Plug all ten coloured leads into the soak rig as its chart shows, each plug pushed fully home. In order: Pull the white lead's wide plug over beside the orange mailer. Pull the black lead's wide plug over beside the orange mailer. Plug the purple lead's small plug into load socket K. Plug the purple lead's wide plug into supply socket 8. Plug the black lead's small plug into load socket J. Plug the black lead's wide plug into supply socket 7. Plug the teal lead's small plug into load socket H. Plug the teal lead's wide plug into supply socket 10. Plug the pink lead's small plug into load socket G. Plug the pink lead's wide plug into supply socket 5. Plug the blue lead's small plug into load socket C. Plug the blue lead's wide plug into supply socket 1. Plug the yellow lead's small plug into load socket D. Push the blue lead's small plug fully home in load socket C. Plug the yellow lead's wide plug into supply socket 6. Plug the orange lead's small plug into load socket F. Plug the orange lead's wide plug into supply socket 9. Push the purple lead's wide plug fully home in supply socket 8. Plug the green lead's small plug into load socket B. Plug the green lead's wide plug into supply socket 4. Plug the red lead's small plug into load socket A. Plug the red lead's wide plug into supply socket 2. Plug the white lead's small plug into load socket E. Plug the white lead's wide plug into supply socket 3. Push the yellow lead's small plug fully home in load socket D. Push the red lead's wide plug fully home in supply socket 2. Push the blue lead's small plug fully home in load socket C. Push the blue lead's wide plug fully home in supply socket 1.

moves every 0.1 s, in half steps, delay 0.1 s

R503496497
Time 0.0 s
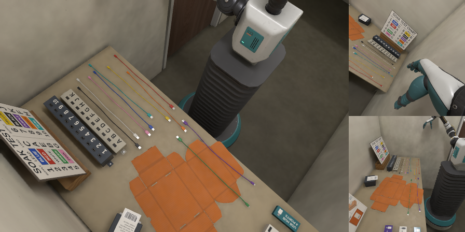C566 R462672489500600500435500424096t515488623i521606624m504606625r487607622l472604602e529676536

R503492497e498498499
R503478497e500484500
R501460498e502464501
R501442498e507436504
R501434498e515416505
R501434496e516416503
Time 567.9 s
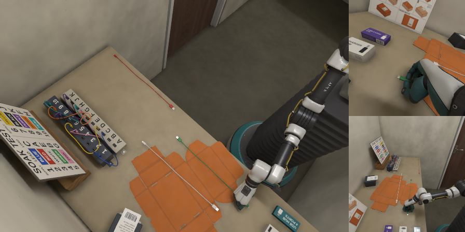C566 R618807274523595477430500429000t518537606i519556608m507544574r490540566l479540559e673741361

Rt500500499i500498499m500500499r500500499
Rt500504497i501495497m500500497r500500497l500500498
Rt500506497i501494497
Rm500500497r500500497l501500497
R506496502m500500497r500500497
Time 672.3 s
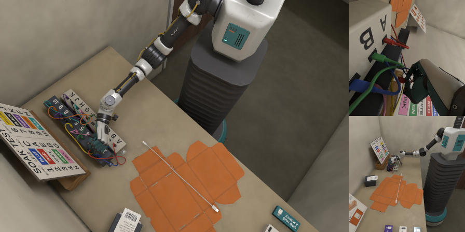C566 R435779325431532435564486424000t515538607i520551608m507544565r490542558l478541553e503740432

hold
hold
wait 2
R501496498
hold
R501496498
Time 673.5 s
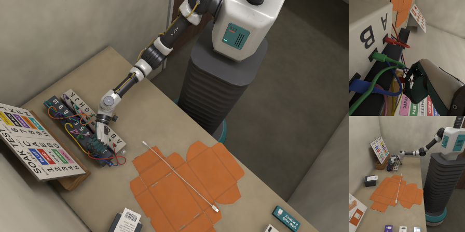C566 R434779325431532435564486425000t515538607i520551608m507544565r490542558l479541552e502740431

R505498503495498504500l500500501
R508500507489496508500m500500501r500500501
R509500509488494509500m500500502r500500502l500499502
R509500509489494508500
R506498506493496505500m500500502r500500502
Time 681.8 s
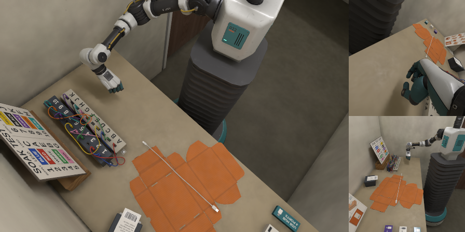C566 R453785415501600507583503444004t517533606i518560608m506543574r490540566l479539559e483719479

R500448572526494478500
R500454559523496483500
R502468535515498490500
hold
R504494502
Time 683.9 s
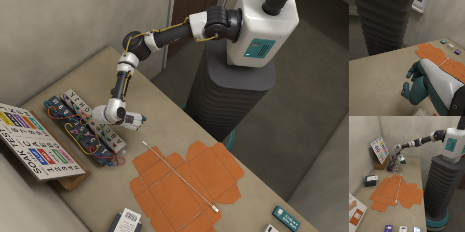C566 R486774361503595532600500490004t517533606i518560608m506543574r490540566l479539559e487711416

B506524577
B506522572
B505520565
B505517555
B504514547
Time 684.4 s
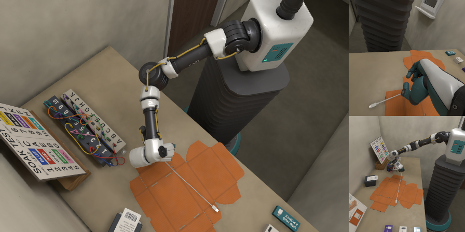C566 R519774329494595532599500517004t517533606i518560608m506543574r490540566l479539559e505711383

B503511536
B502508525
B502504513
hold
hold
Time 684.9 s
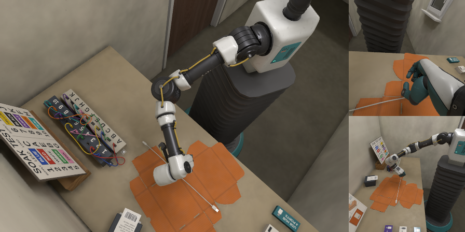C566 R536774318491595531596500528004t517533606i518560608m506543574r490540566l479539559e515711369

hold
hold
hold
R481510515499490502500
R454528531497480503500
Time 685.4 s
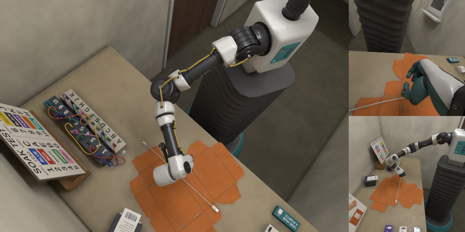C566 R536774318491595531596500528004t517533606i518560608m506543574r490540566l479539559e515711369

R429542548497470505500
R416542555497466503500
R410540563499460502500
R407536565499458502500
R407532567502456501500
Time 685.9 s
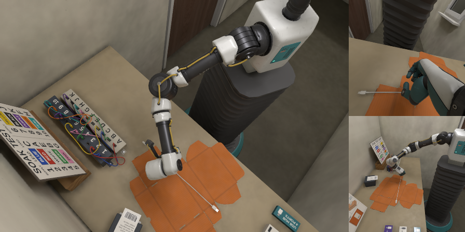C566 R519783327483595525587503549004t517533606i518560608m506543574r490540566l479539559e512709374

R411526566504458501500
R420532560504464499500
R433542547504470499500
R462554530504482499500
R491556514
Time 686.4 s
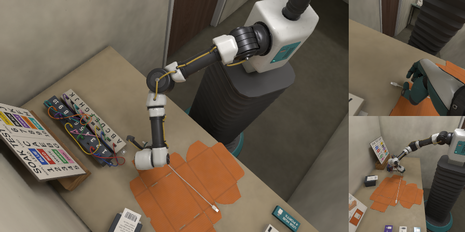C566 R499792341476595521568501573004t517533606i518560608m506543574r490540566l479539559e511709379

R507538504
R510516500500498502500
hold
hold
hold
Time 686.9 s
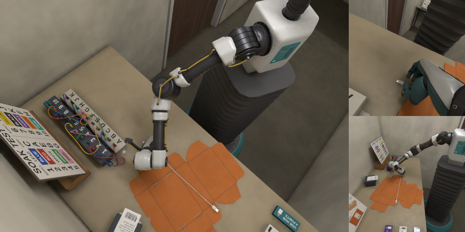C566 R497800343475595521565500576004t517533606i518560608m506543574r490540566l479539559e517720379

hold
hold
R504496499
R503496497
hold
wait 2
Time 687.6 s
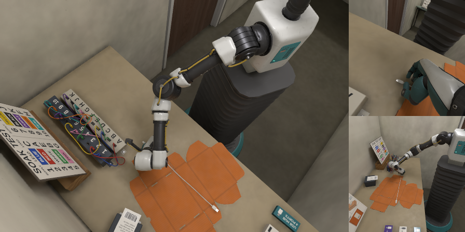C566 R497800342475595521565500576004t517533606i518560608m506543574r490540566l479539559e517720378

R504504501
R504512499500502500500
R504518499
R504518499
R504518499
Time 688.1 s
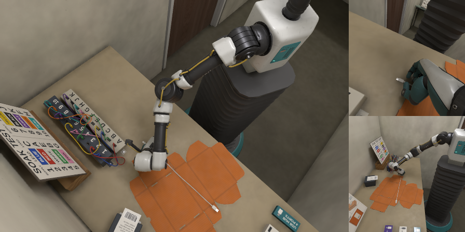C566 R497803342475595521565500576004t517533606i518560608m506543574r490540566l479539559e520723377

R504516501
R504512501
R504510501
R502508501
R502506501
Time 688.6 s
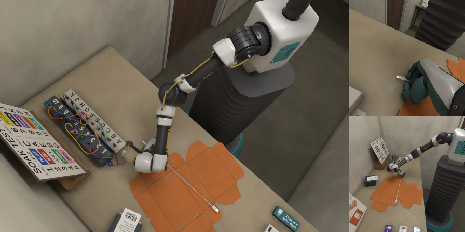C566 R498807342475595521565500576003t517533606i518560608m506543574r490540566l479539559e524727375

hold
Rt500500501
R503504503t500504501i500496501
hold
Ri500496501
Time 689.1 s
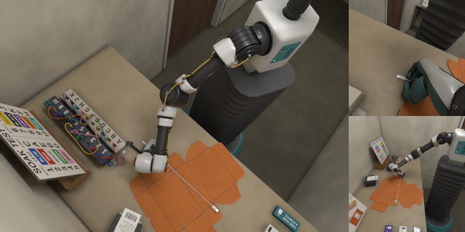C566 R498807342475594521565500576001t518535606i518559607m506543574r490540566l479539559e525727374

Ri500496501
Ri500496501
Rt499501501i500496501
Rt499502500i500496500
Rt500499500i500499500
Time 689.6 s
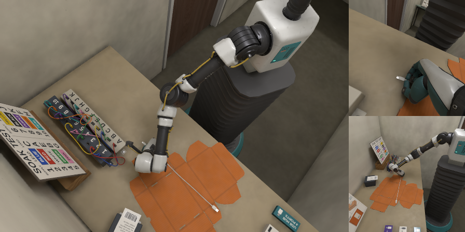C566 R498807342475594521565500576000t518538606i519554608m506543574r490540566l479539559e525727374

Rt500502499i501497499m500500499r500500499l500500499
Rt500504498i501495498m500500497r500500497l500500497
R504500501t500505498i501494498l501500497
R505492503m500500497r500500497
R505486503m500500497r500500497l501501498
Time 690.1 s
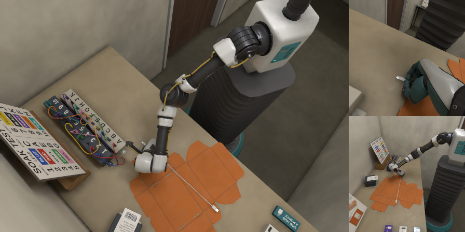C566 R498808342475595521565500576000t518538605i519552607m506543572r490540563l479539557e525727374

R502478501t500506497i501495497m500500497l500500498
R502468501t500505498i501496498m500500497r500500497l500500498
R502458501t500503499i500498499m500500497r500500497l500500498
R502448501r500501498
R502442501m500501498l500501499
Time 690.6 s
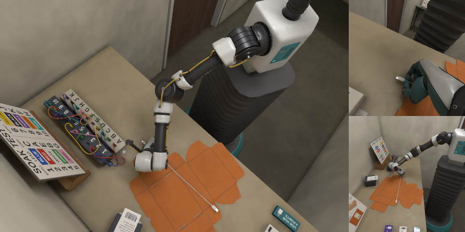C566 R498802342475595521565500576000t518538606i519552608m506543567r490540559l479540554e520723377

R500444502m500501500r500502500
R502454501t500504498i501496498m500501500
R502468501t500505498m500500499r500501499
Rt500503499i501497499
Rm500499500
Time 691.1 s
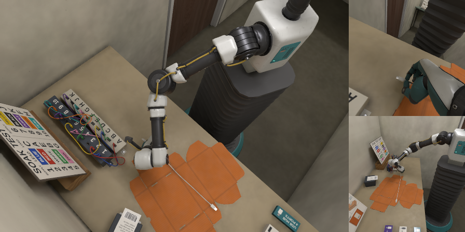C566 R498792342475594521565500576000t518538606i519552608m506544566r490542559l478541553e512711379

Rm500500501r500500501
Ri500497498l500500501
hold
hold
R522482480498512500500t500504498i501496498
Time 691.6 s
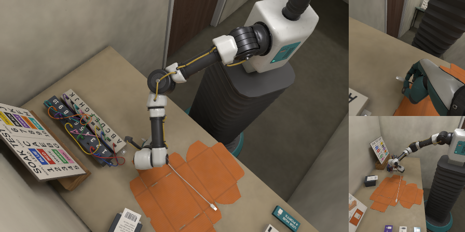C566 R498792342475595521565500576000t518538606i519552608m506544566r490542559l478541554e511711379

R540468460497524503500t500505498m500500499r500500499l501500499
R559450437495534503500
R564442433497538503500r500500498
R570432430498540500500
R569428434500540498500i500495497m500500499l500501499
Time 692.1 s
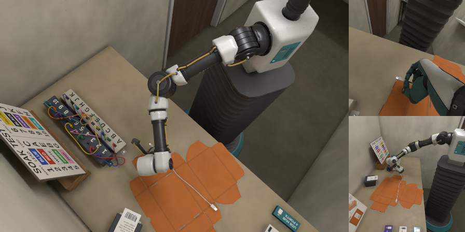C566 R508784331478595524580503560000t518538607i520552608m506544565r490542558l479541553e512709375

R566426439500538498500t500506497m500501498r499501499
R558430449501534498500t500507496i500494496l500501499
R550436459503528497500t500508496i501493496r500501499
R540446470503522495500i502492495m500500499l500500499
R525464484i502493495r500500499
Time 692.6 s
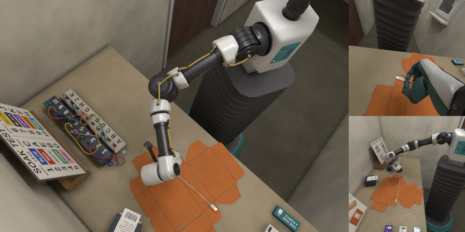C566 R522768318487595530593501536000t518538607i519552608m506545563r490543557l478542552e513705368

R511482493t500505498i501495497
Rt500504498
Rm500500501l500500501
R503498503r500500501
B500499498
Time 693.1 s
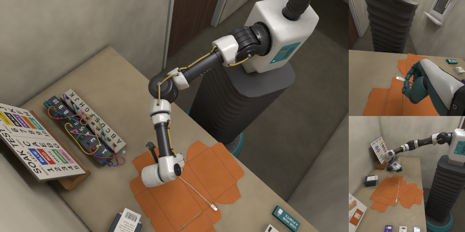C566 R524765316490595531595500532000t517538607i519552608m506545563r490543556l478542551e513704367

Rm500500501 B499497491
B497493479
B495489466
B493485455
B491482445
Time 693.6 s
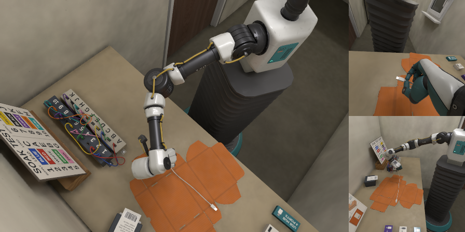C566 R514765323492595531597500526000t517538607i519552608m506545564r490543557l478542552e507704373

B489479436
B488476428
B488475423
B487474419
B487473418
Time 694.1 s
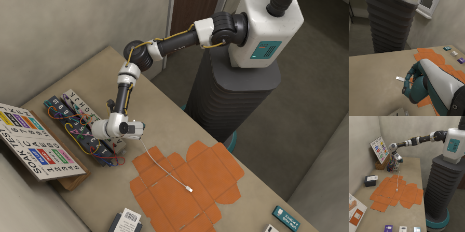C566 R480766355500595532600500501000t517538607i519552608m506545564r490543557l478542552e487704403

B486473418
B487474420
B487475423
B489477429
B490479437
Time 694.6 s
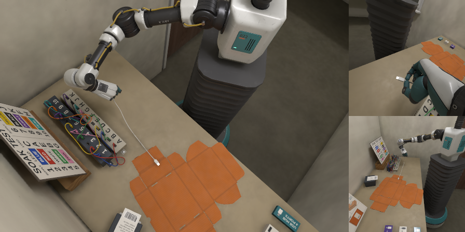C566 R453766401509595531596500473000t517538607i519552608m506545564r490543557l478542552e473703445

B492482446
B493485455
B495490467
B497494480
Rt501505497
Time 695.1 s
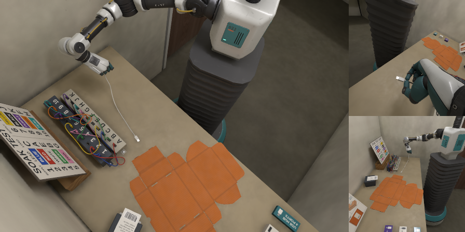C566 R444766430514595529591500458000t517538607i519552608m506545564r490543557l478542552e471703473

R502496497502500501500
R502496497t501505498
hold
hold
hold
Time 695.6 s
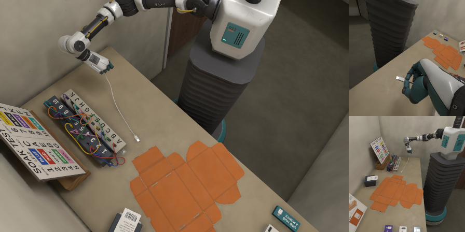C566 R443765430514595530590500457000t517538607i519552608m506545564r490543557l478542552e471703475

R498496499499500502500
R475494491491502506500
R448490481480504513500
R421488476471506519500
R411486472466506523500t501505497
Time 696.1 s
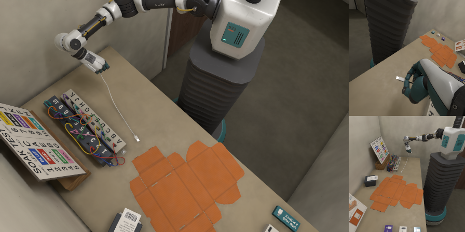C566 R437765428509597522590501456000t517538607i519552608m506545564r490543557l478542552e470704473

R413492466467506526500t501506497i501494496r500500499
R425498454466504528500t501507496i502493496m500500499l501500499
R454510431470504528500t501508496i502492495
R480518409472504529500
R511526393473504528500t501510495i499492495
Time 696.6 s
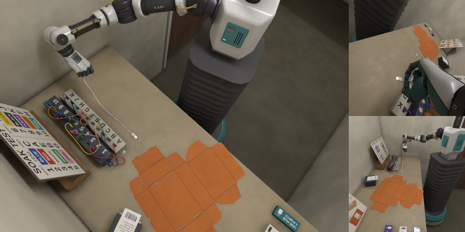C566 R419765416490599496587507451000t518538607i523551608m506545563r490543556l478542551e469706465

R530526389471504524500t501506497i497496497
R549522389468504520500t501504498i496497498m500500502r500500501l500499502
R556518393468504517500m500499503r500499503
R555518402463504517500
R548520414460504517500m500499503r500499503l501499502
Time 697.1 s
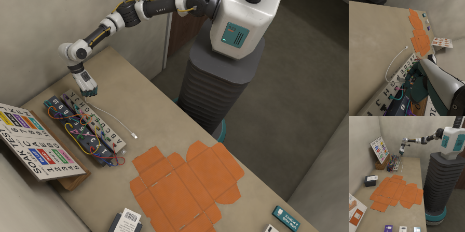C566 R425771390473593474584510446000t515539606i519552608m507544565r490542558l478541553e473713467

R538520429459504519500
R533520440461504520500
R526516452462504523500
R523514460463506524500
R519510470463508524500
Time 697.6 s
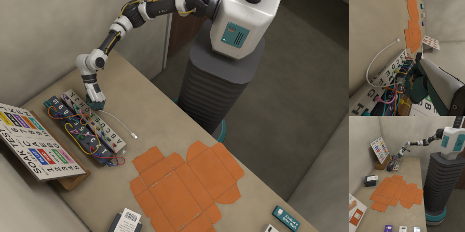C566 R432775375458575449581506441000t515539606i519552608m507543568r490541560l479540554e478718473

R517506477466510523500
R511502486476508515500
Rm500501500r500500499
Rm500501499r500501498l500501499
Rm500501498
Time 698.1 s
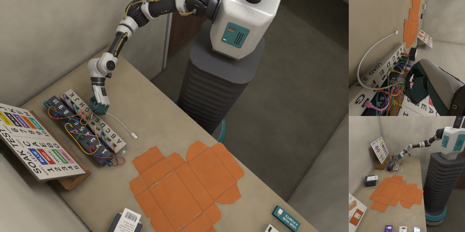C566 R434776370446558439576504436000t515539606i519552608m507544567r490541560l479540554e482722478

Rr500501498l500501498
Rm500500498
hold
hold
hold
